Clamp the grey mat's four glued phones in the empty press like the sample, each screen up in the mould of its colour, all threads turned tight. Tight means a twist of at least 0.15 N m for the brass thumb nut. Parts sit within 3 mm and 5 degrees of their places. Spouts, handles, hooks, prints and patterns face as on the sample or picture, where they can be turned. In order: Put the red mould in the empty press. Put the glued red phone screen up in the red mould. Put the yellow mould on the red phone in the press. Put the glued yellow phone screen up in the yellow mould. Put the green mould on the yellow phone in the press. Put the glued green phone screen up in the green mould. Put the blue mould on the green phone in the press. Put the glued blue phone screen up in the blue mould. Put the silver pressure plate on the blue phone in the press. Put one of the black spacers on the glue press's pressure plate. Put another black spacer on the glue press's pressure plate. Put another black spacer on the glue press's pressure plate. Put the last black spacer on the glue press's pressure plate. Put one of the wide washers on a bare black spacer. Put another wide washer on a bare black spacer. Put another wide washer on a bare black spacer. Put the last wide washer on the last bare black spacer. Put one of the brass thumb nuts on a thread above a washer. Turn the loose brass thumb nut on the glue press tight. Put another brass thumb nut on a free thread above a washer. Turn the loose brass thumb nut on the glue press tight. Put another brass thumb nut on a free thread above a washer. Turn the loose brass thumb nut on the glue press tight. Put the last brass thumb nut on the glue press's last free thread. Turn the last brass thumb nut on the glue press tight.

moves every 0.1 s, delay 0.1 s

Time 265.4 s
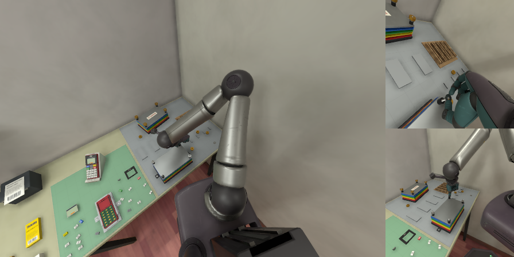C553 R480672351501600500548499588005t518532607i518560609m506544567r490542560l479541554e534563338

R499503499
hold
Ri501496498m500500501
hold
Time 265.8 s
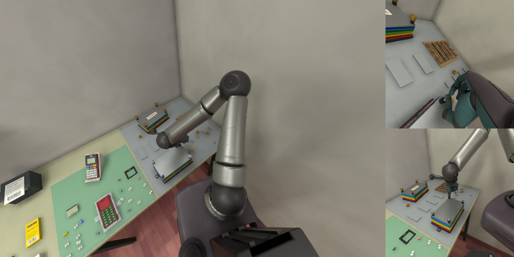C553 R479673351501600500548499588005t517532607i518559609m506544567r490542560l479541554e533564339

hold
hold
R502499499
hold
R501500499
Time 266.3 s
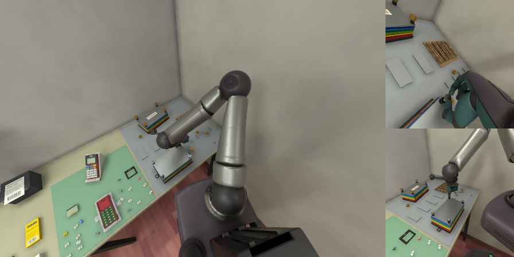C553 R479673351501600500548499588005t518532607i518559608m506544568r490542560l479541554e533564339

hold
hold
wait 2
R502500500
R502501500
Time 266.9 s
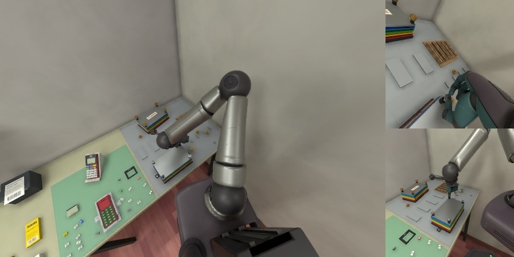C553 R479673351501600500548499588005t518532607i518559608m506544568r490542560l479541554e533564339

R502503499
R501504499500500499500
R501506499
R501506500
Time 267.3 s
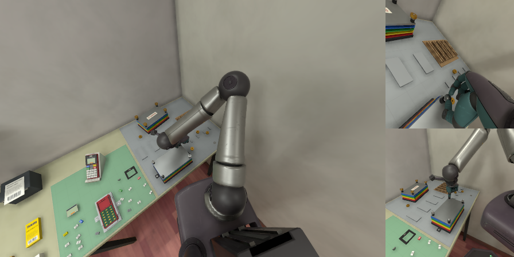C553 R479675351502600500548499588005t518532607i518559608m506544568r490542560l479541554e532565340

R501506500
R501505500
R501504499
hold
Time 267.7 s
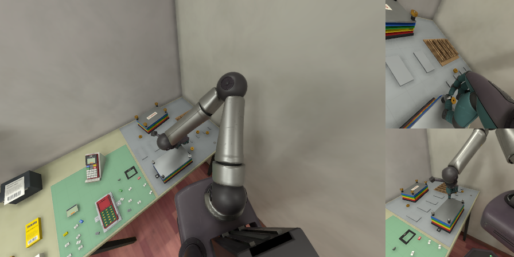C553 R479677351502600500548499588005t518532607i518559608m506544568r490542560l479541554e531567341

hold
hold
R501499500500500501500t500502499i500497498
Rt500501500i500499500
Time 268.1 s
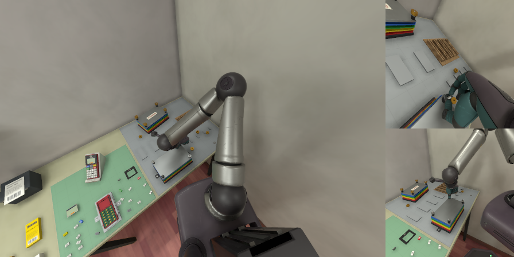C553 R479677351502600500548499588005t518532607i518559608m506544568r490542560l479541554e531567341

Rt500499500i500501500
Rt500497500i500504500
R501500499t500494500i500506500
R501499499t500496500i499506500m500500503r500500502l500500502
